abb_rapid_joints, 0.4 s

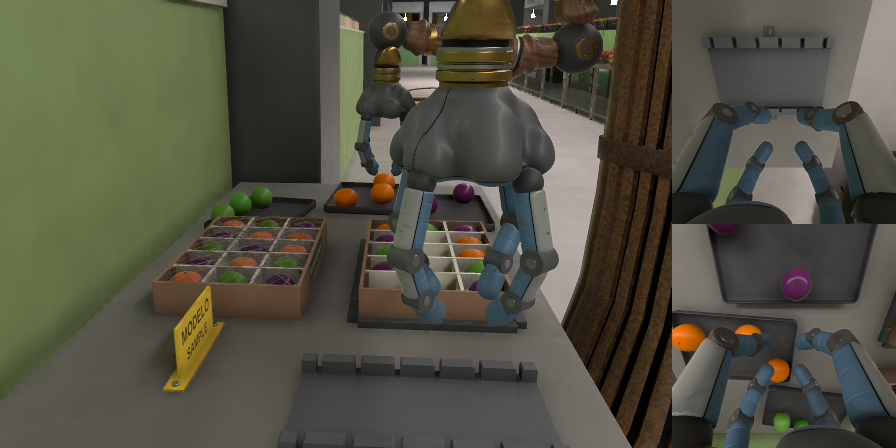R joints 5 -16 6 117 2 -100 -34, 403 -310 928, 0 1 -100, 92 40 1, 49, tips 0 -34 179, 34 0 179, 0 34 179, -34 0 179. L joints 66 72 -116 81 74 -63 47, 640 503 980, 0 0 -100, -92 -40 0, 55, tips 0 37 179, 37 0 179, 0 -37 178, -37 0 179. Torso joints 638. Camera 891 965 1195, -27 -92 -28, -96 28 0
T_ROB_R: MoveAbsJ [4.6,-16.5,6.3,117.1,2.4,-100.5,-33.6], vmax, fine, tool0;
T_ROB_R: g_MoveTo 48.5;
T_ROB_R: Set_thumb [0.0,-34.2,179.1];
T_ROB_R: Set_index [33.8,0.3,179.4];
T_ROB_R: Set_middle [0.0,33.9,179.2];
T_ROB_R: Set_ring [-34.1,-0.2,179.1];
T_ROB_L: MoveAbsJ [65.5,72.2,-115.6,81.0,74.4,-63.1,46.8], vmax, fine, tool0;
T_ROB_L: g_MoveTo 55.0;
T_ROB_L: Set_thumb [0.0,37.4,178.7];
T_ROB_L: Set_index [37.4,0.0,178.8];
T_ROB_L: Set_middle [0.1,-37.2,178.4];
T_ROB_L: Set_ring [-36.7,0.4,178.8];
Set_torso [637.9];

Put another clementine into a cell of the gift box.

T_ROB_R: MoveAbsJ [8.5,-17.1,16.6,116.8,5.0,-100.2,-46.7], vmax, fine, tool0;
T_ROB_R: g_MoveTo 49.3;
T_ROB_R: Set_thumb [0.0,-33.7,179.1];
T_ROB_R: Set_index [34.2,0.3,179.4];
T_ROB_R: Set_middle [0.0,33.5,179.2];
T_ROB_R: Set_ring [-33.8,-0.2,179.0];
T_ROB_L: MoveAbsJ [65.5,72.2,-115.6,81.0,74.5,-63.1,46.8], vmax, fine, tool0;
T_ROB_L: g_MoveTo 55.2;
T_ROB_L: Set_thumb [0.0,37.5,178.7];
T_ROB_L: Set_index [36.9,0.0,178.8];
T_ROB_L: Set_middle [0.1,-37.3,178.3];
T_ROB_L: Set_ring [-36.8,0.4,178.7];
